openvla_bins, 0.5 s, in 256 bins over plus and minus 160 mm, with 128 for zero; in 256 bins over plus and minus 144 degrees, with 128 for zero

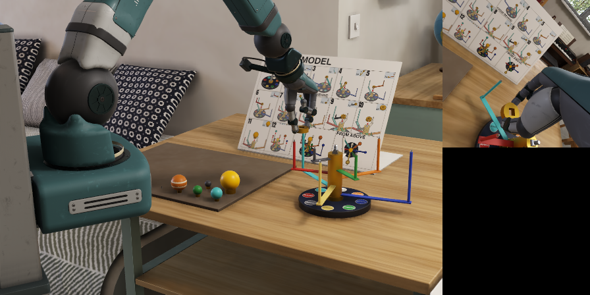R 181 -50 1490, 3 96 29, 72 -22 66, 14, tips 15 27 124, 15 67 125, 6 44 63. Base. Camera 1372, -3 -96 -29

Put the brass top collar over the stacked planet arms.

173 136 87 128 135 130 0 128 128 128 128 128 128 128 128 128 128 128 128
